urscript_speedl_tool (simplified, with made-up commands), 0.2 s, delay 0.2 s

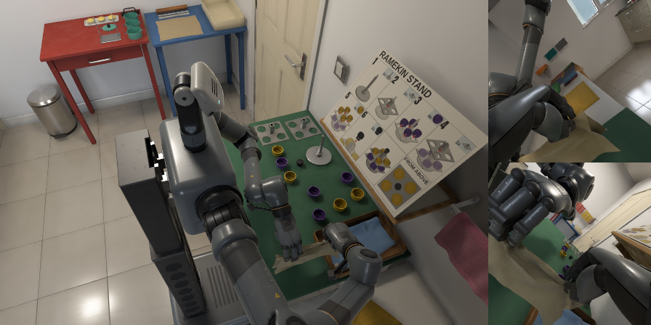R 272 972 477, 6 95 30, -31 -27 91, 0, tips 17 44 121, 24 57 124, 6 56 123, -13 52 121. L 124 979 430, 12 96 -26, -29 29 91, 0, tips 16 -44 121, 24 -57 124, 6 -58 124, -13 -52 121. Base. Camera 1148, -1 77 64, 100 1 0

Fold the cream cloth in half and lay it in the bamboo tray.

right: speedl(in_tool([-0.005, -0.011, -0.002, 0.00, 0.00, 0.00]), a=5)
right: rq_move(255)
right: set_thumb([0.000, 0.000, 0.000])
right: set_index([0.000, 0.000, 0.000])
right: set_middle([0.000, 0.000, 0.000])
right: set_ring([0.000, 0.000, 0.000])
left: speedl(in_tool([-0.005, -0.010, 0.004, 0.00, 0.00, 0.00]), a=5)
left: rq_move(255)
left: set_thumb([0.000, 0.000, 0.000])
left: set_index([0.000, 0.000, 0.000])
left: set_middle([0.000, 0.000, 0.000])
left: set_ring([0.000, 0.000, 0.000])
set_base([0.000, 0.000, 0.00])
